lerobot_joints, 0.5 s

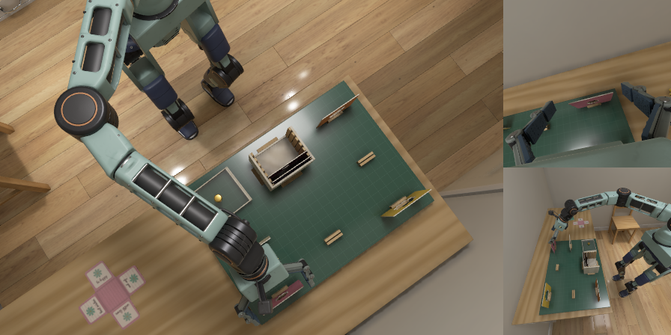R joints 58 86 87 70 78 -51 27, 780 -272 166, 64 -9 -76, -16 -99 -1, 138. Torso joints 409. Base. Camera 597 -192 1070, -10 9 -99, 69 73 0
{"j1.pos": 57.7, "j2.pos": 86.1, "j3.pos": 87.0, "j4.pos": 69.9, "j5.pos": 78.1, "j6.pos": -51.1, "j7.pos": 27.4, "grip.pos": 100, "t1.pos": 408.8, "forward.pos": 0.0, "left.pos": 0.0, "turn_left.pos": 0.0}

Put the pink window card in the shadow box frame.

{"j1.pos": 56.8, "j2.pos": 87.0, "j3.pos": 86.3, "j4.pos": 68.3, "j5.pos": 77.5, "j6.pos": -50.1, "j7.pos": 27.0, "grip.pos": 100, "t1.pos": 408.8, "forward.pos": 0.0, "left.pos": -0.2, "turn_left.pos": 0.0}
